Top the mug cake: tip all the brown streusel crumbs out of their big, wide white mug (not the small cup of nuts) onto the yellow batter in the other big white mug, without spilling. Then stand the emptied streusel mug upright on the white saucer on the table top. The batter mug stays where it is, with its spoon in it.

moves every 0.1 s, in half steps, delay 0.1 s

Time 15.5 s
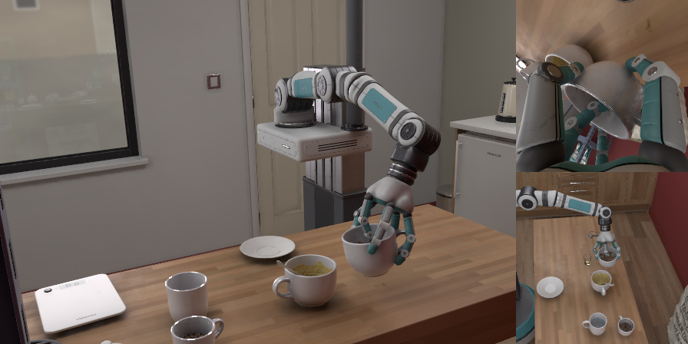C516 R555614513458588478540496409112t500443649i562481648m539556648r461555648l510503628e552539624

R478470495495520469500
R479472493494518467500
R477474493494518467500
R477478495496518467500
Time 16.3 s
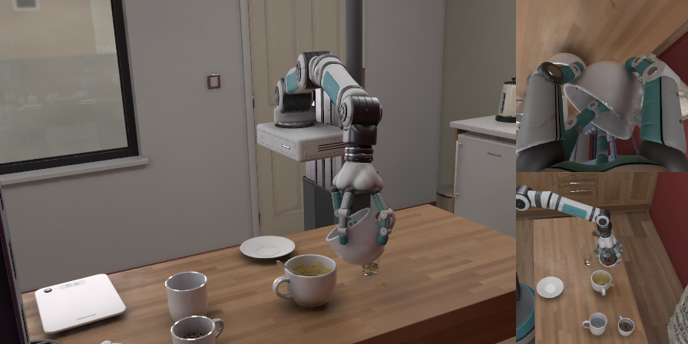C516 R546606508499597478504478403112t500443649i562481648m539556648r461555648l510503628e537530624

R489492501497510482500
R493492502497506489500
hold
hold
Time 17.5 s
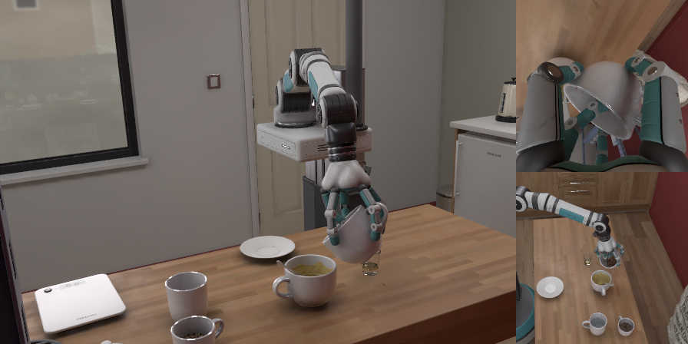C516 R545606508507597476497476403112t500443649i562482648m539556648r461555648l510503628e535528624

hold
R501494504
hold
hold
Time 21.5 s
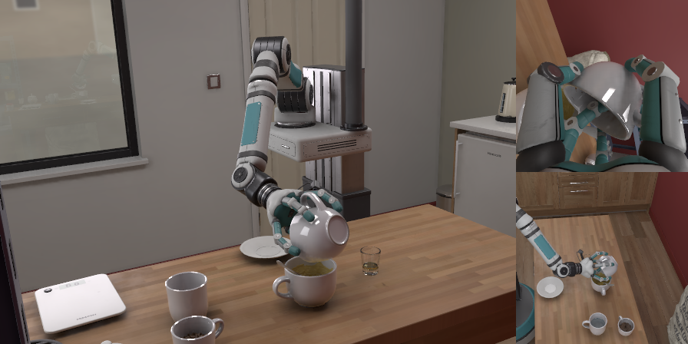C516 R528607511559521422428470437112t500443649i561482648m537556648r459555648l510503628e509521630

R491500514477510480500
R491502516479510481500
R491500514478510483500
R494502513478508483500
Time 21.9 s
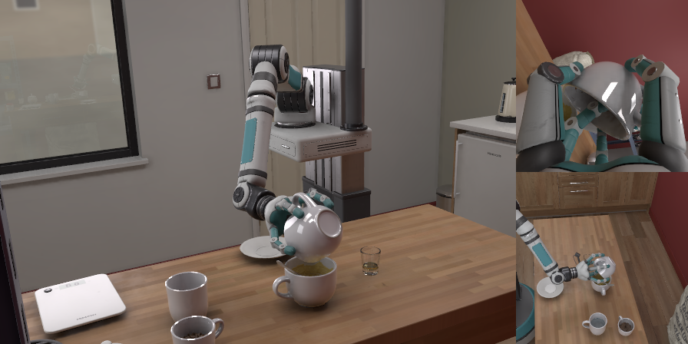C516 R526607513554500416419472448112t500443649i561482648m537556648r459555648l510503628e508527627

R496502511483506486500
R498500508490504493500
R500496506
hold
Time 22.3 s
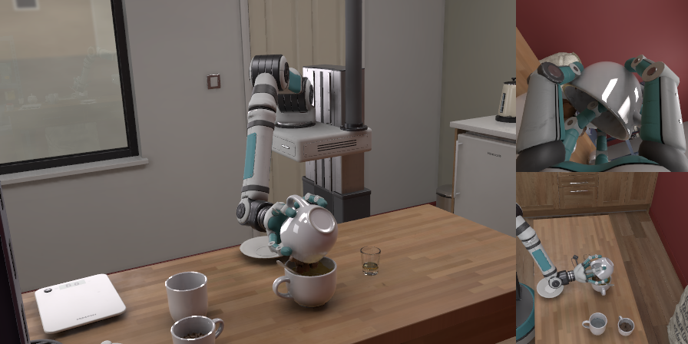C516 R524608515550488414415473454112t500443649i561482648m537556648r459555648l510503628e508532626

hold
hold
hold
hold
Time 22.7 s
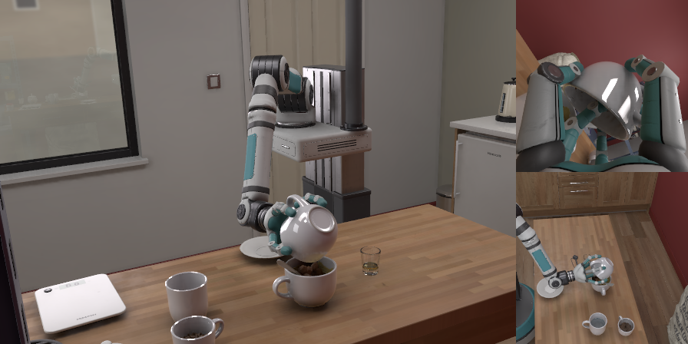C516 R524608515550488414415473454112t500443649i561482648m537556648r459555648l510503628e508532626

R502494501
hold
R502496501
hold
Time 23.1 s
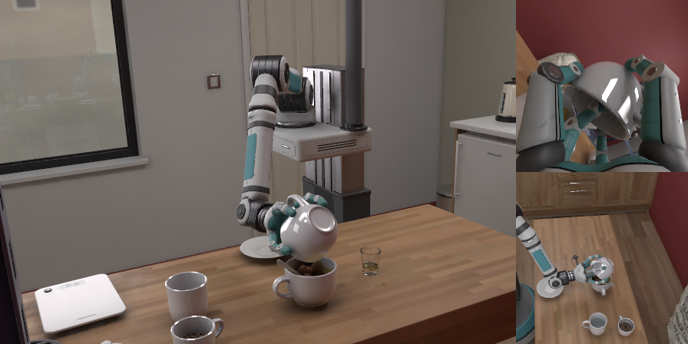C516 R525608515550488414415473454112t500443649i561482648m537556648r459555648l510503628e508532626

hold
hold
hold
hold
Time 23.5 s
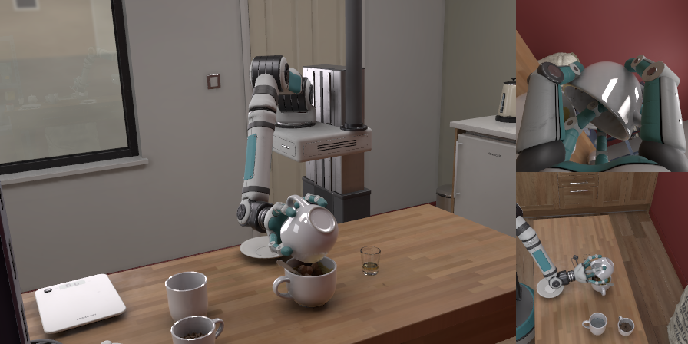C516 R525608515550488414415473454112t500443649i561482648m537556648r459555648l510503628e508532626

hold
hold
hold
hold
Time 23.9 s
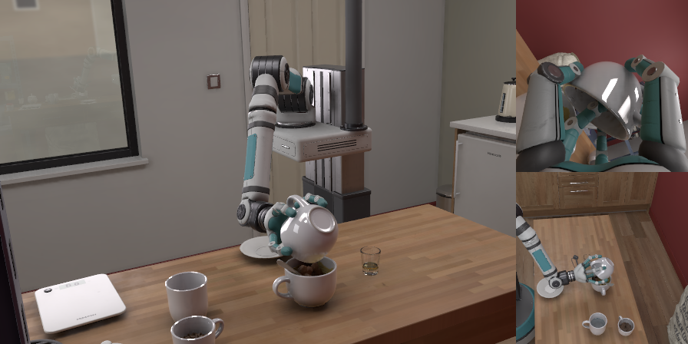C516 R525608515550488414415473454112t500443649i561482648m537556648r459555648l510503628e508532626

hold
hold
hold
hold
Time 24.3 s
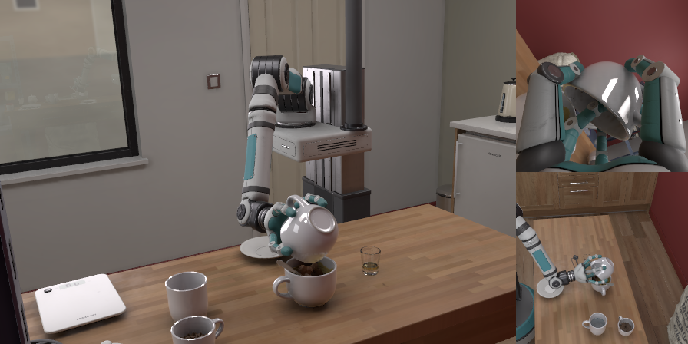C516 R525608515550488414415473454112t500443649i561482648m537556648r459555648l510503628e508532626

hold
R500490506499500502500
R499484510503498503500
R496480511508496509500
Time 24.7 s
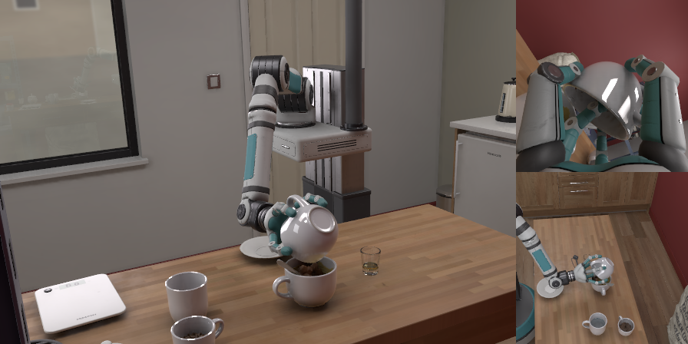C516 R524607515550489414416473454112t500443649i561482648m537556648r459555648l510503628e508530626

R494478513512496514500
R493476517519494519500
R493476521523492522500
R491476522524492524500
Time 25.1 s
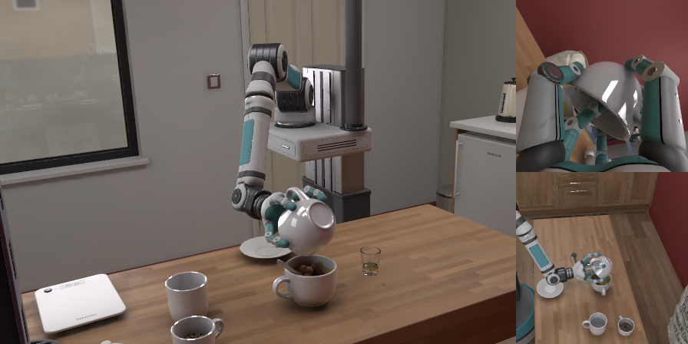C516 R523604518554504416421470447112t500443649i561482648m537556648r459555648l510503628e507518632

R490476524525492527500
R489478528525492527500
R490480531523492526500
R488484530523494528500
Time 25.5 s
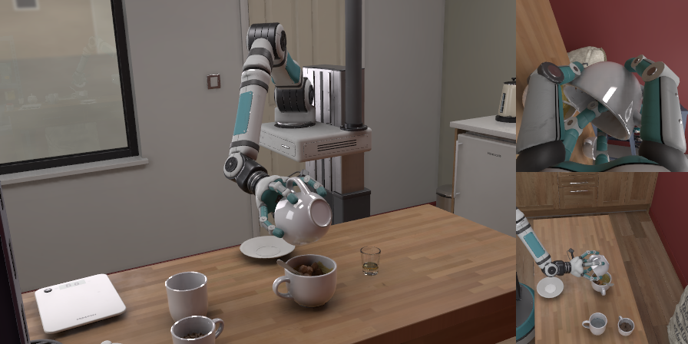C516 R521601524555533424432466436112t500443649i561482648m537556648r459555648l510503628e507506639

R488484532525494529500
R489486534525494529500
R489486534523494528500
R491490535523494528500
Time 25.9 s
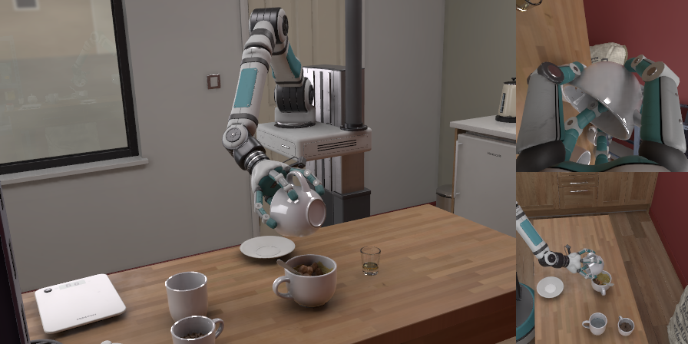C516 R518600530550555433441464428112t500443649i561482648m537556648r459555648l510503628e510497646

R490492537523496528500
R490494539523496528500
R490494539523496528500
R490496539523496528500
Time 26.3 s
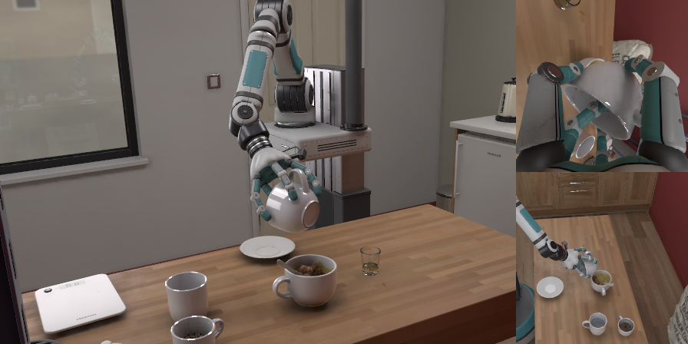C516 R515600537538574445451466420112t500443649i561482648m537556648r459555648l510503628e514491652

R490498539523498528500
R490502539523498528500
R492504539525500529500
R494504540524500531500
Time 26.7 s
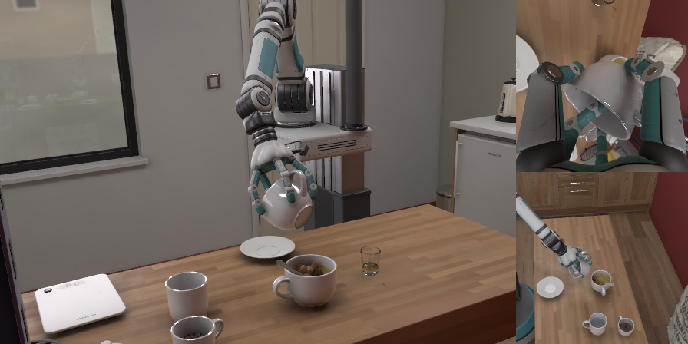C516 R512601546519590462459472413112t500443649i561482648m537556648r459555648l510503628e518488654

R494506540522500530500
R494510540525500529500
R494510540525502529500
R492512539525502529500
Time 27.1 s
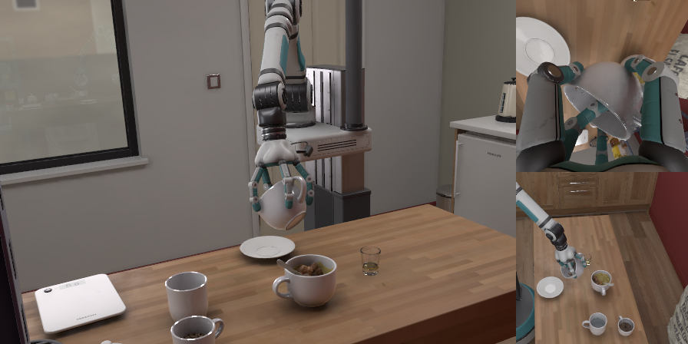C516 R510604555499598478464479409112t500443649i561482648m537556648r460555648l510503628e522487654

R494514540525502529500
R494516538525504529500
R495516536525504529500
R496518534525504527500
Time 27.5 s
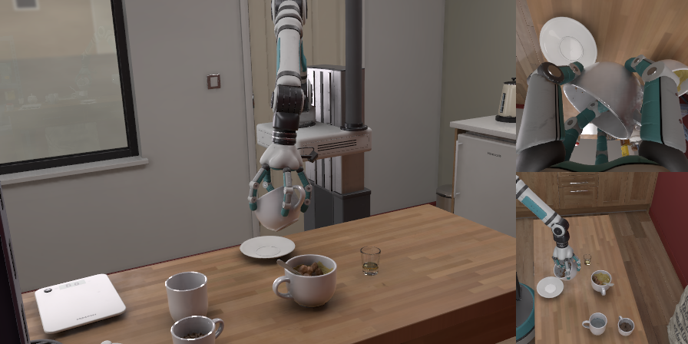C516 R507608563478597496466489407112t500443649i561482648m538556648r460555648l510503628e526490650

R496520534525504527500
R496522534525504527500
R496524532525504527500
R496526534523506526500
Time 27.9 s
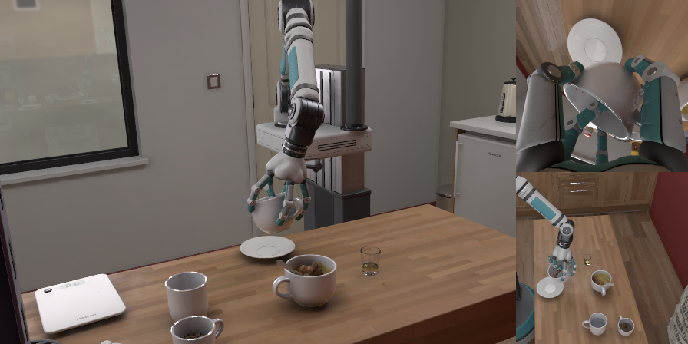C516 R506612569461591513464498407112t500443649i561482648m538556648r460555648l510503628e530497643

R494530534522504524500
R492532531517504518500
R493530529513504512500
R497522522510502509500
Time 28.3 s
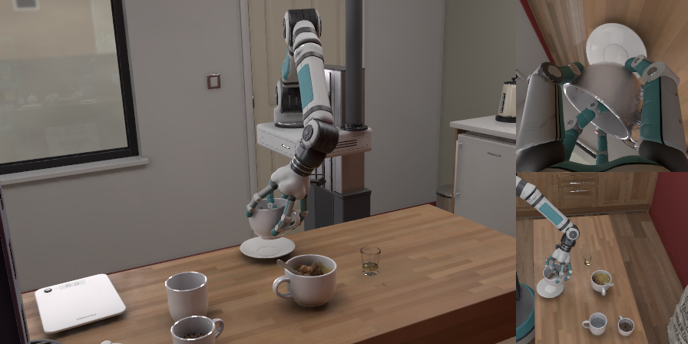C516 R504620576448580529461507408112t500443649i562482648m538556648r460555648l510503628e533504637

R499514516
R500504508501500503500
hold
hold
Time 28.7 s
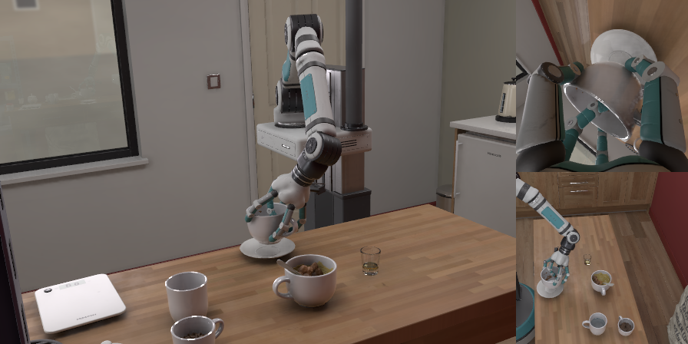C516 R503622578446578531460508409112t500443649i562482648m538556648r461555648l510503628e533506636

hold
hold
hold
hold
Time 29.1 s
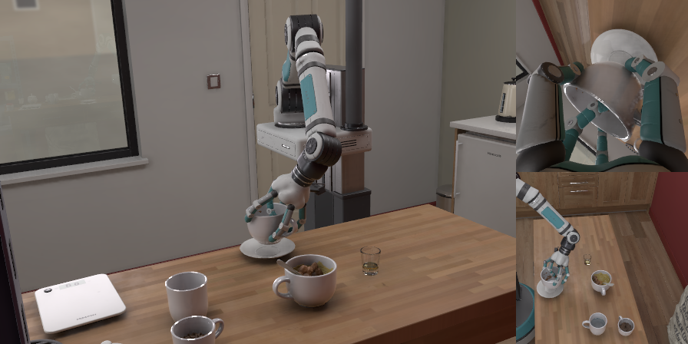C516 R503622578446578531460508409112t500443649i562482648m538556648r461555648l510503628e533506636

hold
hold
hold
hold
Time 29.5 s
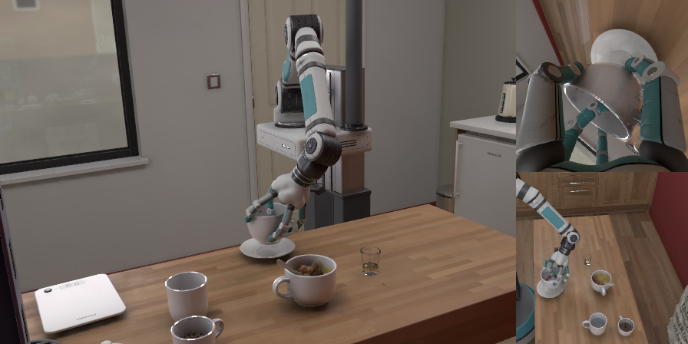C516 R503622578446578531460508409112t500443649i562482648m538556648r461555648l510503628e533506636

hold
hold
hold
hold
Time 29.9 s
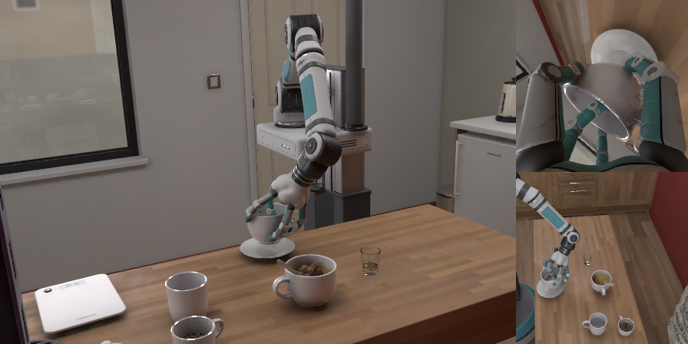C516 R503622578446578531460508409112t500443649i562482648m538556648r461555648l510503628e533506636

hold
hold
hold
hold
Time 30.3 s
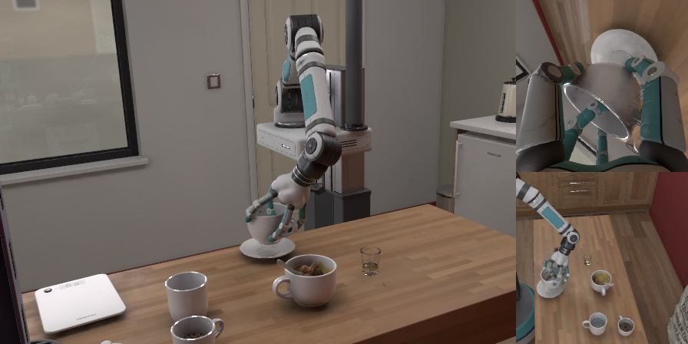C516 R503622578446578531460508409112t500443649i562482648m538556648r461555648l510503628e533506636

hold
R501502504
R500508508502500501500
R496516511
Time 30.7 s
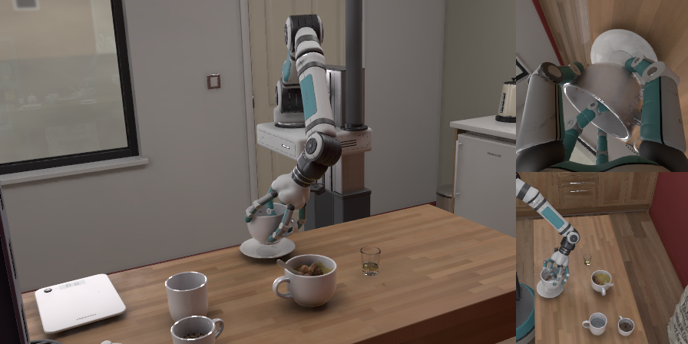C516 R503624579446578531460509409112t500443649i562482648m538556648r461555648l510503628e533507635

R496520513
R498522514
R499522510
R500520508
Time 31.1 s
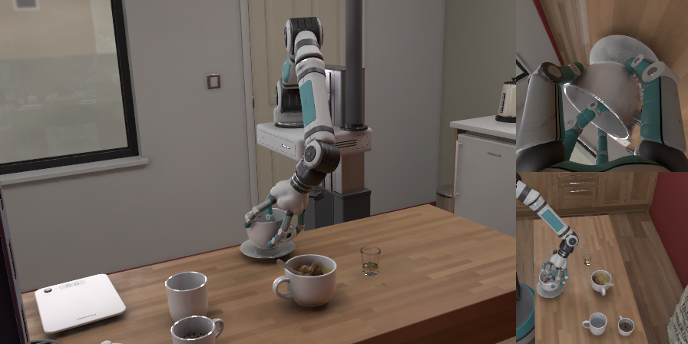C516 R502628581446578532460509409112t500443649i562482648m538556648r461555648l510503628e533509634

R500514506
R501508503
R501504503
hold
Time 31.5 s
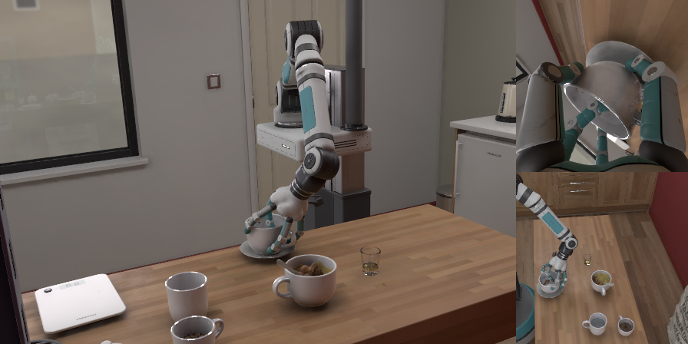C516 R502632581446578532460509409112t500443649i562482648m538556648r460555648l510503628e533510633

hold
hold
hold
hold
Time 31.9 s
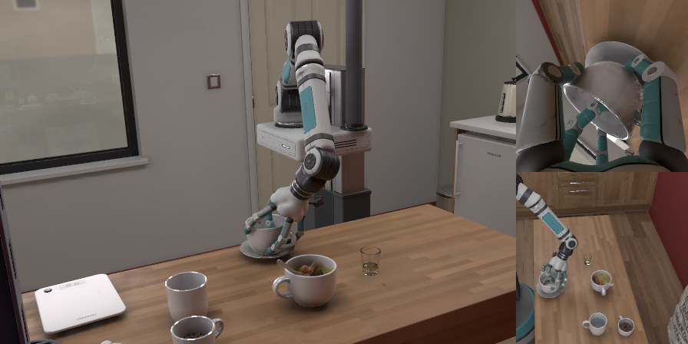C516 R502632581446578532460509409112t500443649i561482648m538556648r460555648l510503628e533510633

Rt500514499i494501501m496491501r506492501
Rt500479498i509497500m505506500r496506500
Rt500477497i511496499m506507499r495507499
Rt500477497i514495498m507509499r494509499
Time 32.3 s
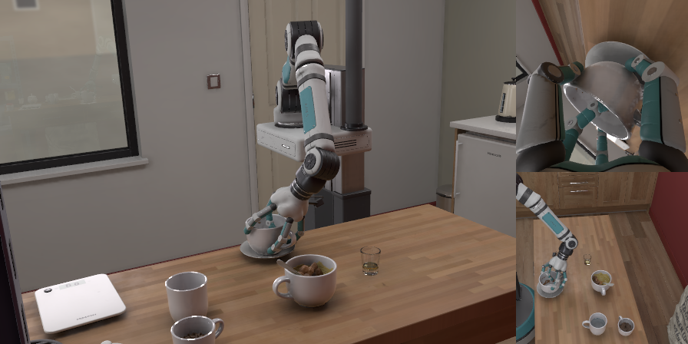C516 R502632581446578531460509409127t500429648i564481649m541559648r458559648l510503628e533510633

R499502504t500484496i514496497m503505499
Rt500493499i514496497m499500500
Rt500496500i514496497m497497500r498502500
Ri514497498m498497501
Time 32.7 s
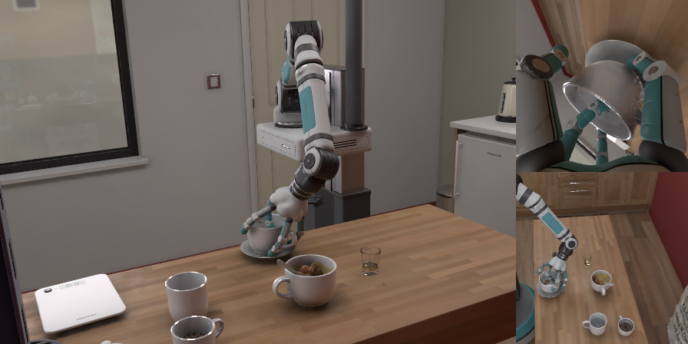C516 R502632581446578531460509409145t500415645i566480648m544563647r454565648l510503628e533510633

hold
Rt500500501i513498498r500499501
Ri514498497
hold
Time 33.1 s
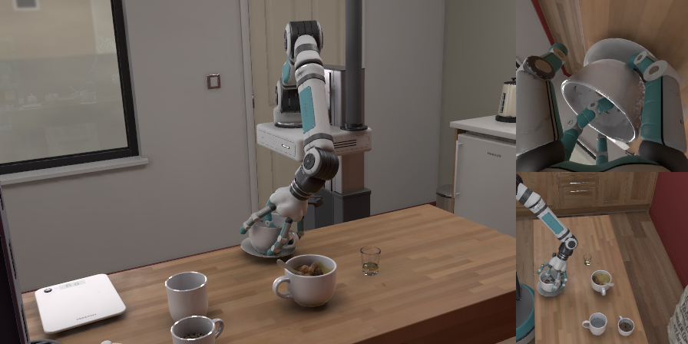C516 R502632581446578531460509409144t500415646i568479648m542561648r452566648l510503628e533510633

Ri512499498
Ri509499499
Ri506499499m500500499
Ri503499500
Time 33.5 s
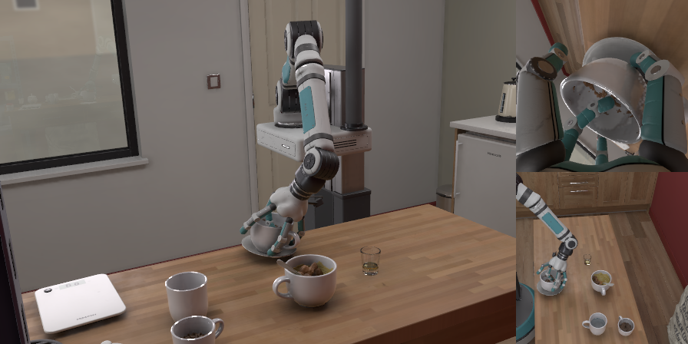C516 R502632581446578531460509409143t500415647i570479648m542561648r453565648l510503628e533510633

Ri501500500
Ri499500500
Ri498500500
Ri498501501m500500501
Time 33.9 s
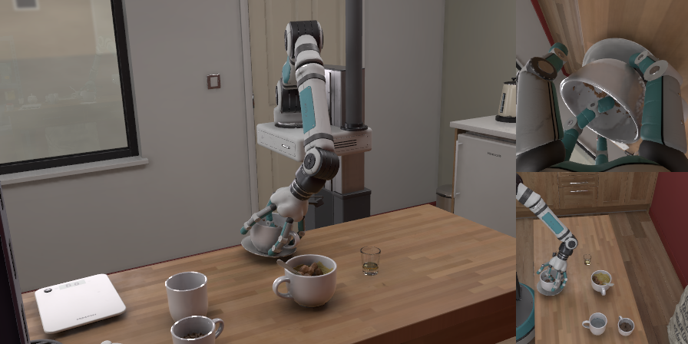C516 R502632581446578531460509409143t500415647i565480648m542561647r453565648l510503628e533510633

R501500503501500503500i502501501
R504494499i506500500
R509484497i510499499
R516470495i513498498
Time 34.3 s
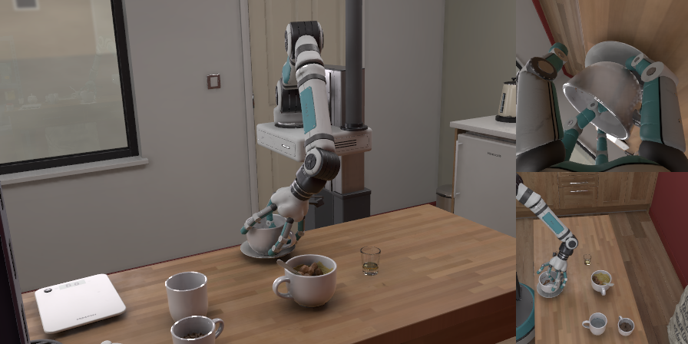C516 R503631581446578532460510409143t500415647i565481649m542561648r453565648l510503628e533510633

R521454492i511498497
R523438488t500502500i500499498m501500499r500501499
R525426487t500504500i496499500m502500499
R529416486t500504500i494499500r499501499
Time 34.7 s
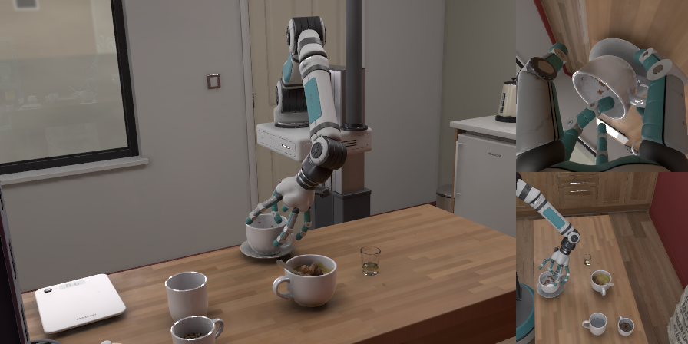C516 R508619578445578532460509409142t500417647i573479647m542560648r453565648l510503628e535505637

R529416486t500503500i495500500m502501499r499501499
R527424488
R522442490t500501500i498500500
R514462494498500499500
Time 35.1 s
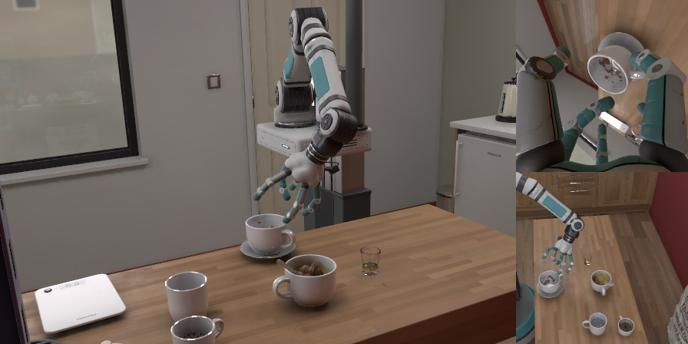C516 R513604575445578531460509409142t500420647i568478647m544561647r452566647l510503628e538500641

R506478500
hold
hold
hold
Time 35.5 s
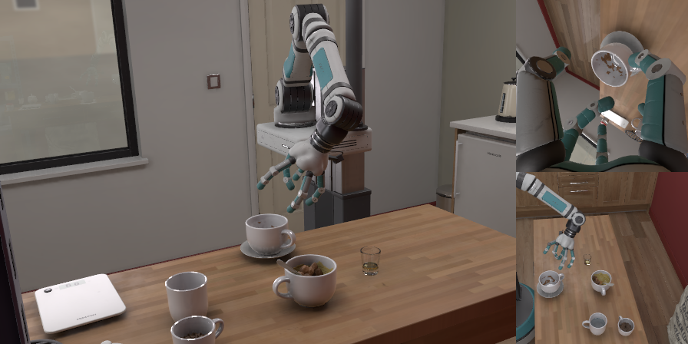C516 R515600574446578531460509409142t500420647i568478647m544561647r452566647l510503628e538499642

hold
hold
hold
hold
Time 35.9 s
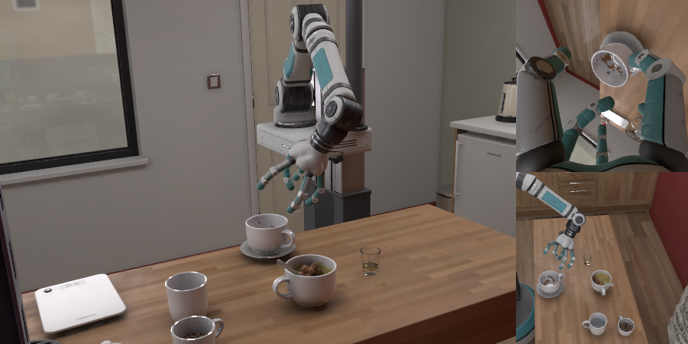C516 R515601574446578531460509409142t500420647i568478647m544561647r452566647l510503628e538499642

hold
hold
hold
hold
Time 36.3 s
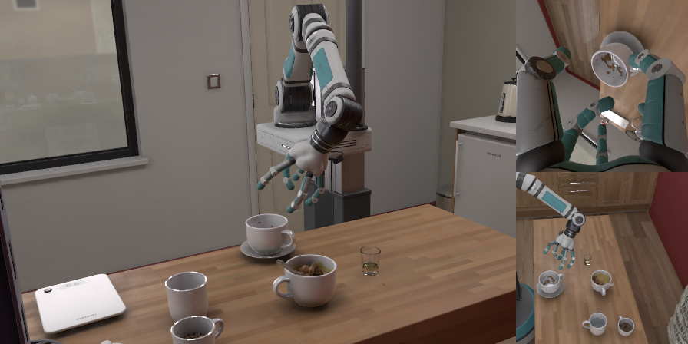C516 R515601574446578531460509409142t500420647i568478647m544561647r452566647l510503628e538499642

hold
hold
hold
hold
